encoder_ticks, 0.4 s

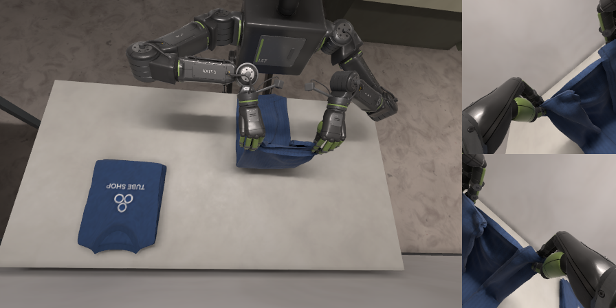R joints 106 46 -90 134 48 -79 83, 465 -94 1071, 37 7 -93, 91 18 37, 1, tips 15 35 125, 20 52 126, 4 52 128, -13 47 122, -27 49 110. L joints 69 40 -48 134 39 -99 58, 467 121 1074, 36 -5 -93, -92 16 -37, 1, tips 15 -38 126, 21 -54 127, 4 -53 127, -13 -47 122, -27 -49 110. Torso joints 384. Base. Camera 716 -237 1740, -31 9 -95, 0 100 10
3258,2571,1019,3572,2588,1150,2991,1,15,35,125,20,52,126,4,52,128,-13,47,122,-27,49,110,2836,2505,1502,3578,2496,921,2712,1,15,-38,126,21,-54,127,4,-53,127,-13,-47,122,-27,-49,110,384,0,0,2048

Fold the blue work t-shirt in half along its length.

3253,2571,1016,3560,2585,1159,2985,0,17,59,117,20,37,121,4,41,122,-13,48,122,-27,49,110,2833,2503,1499,3566,2493,930,2706,0,17,-63,116,20,-38,120,5,-44,123,-13,-48,122,-27,-50,110,384,-108,-1,2048
